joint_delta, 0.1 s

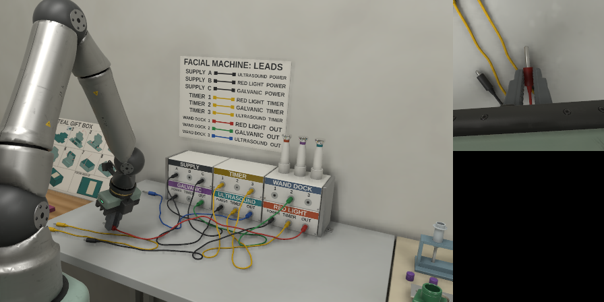R joints -29 25 -19 136 69 32 -136, 390 155 29, 5 38 -92, 99 -10 1, 13. Torso joints 526. Base. Camera -280 -630 509, 82 51 -25, 53 -84 4

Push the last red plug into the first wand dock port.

R474447467500430508615488 B500500500
